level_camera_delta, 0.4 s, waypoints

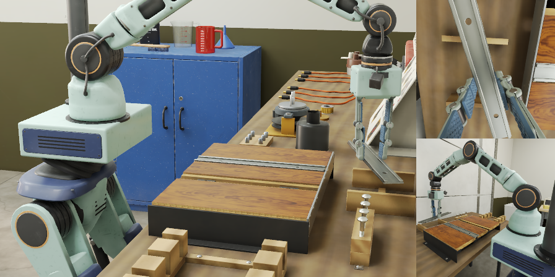R 357 400 1375, 1 100 0, -100 1 -3, 36. Base. Camera 521, 0 26 96, 100 0 0

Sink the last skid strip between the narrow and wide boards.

R397501494500445501464 B500500500
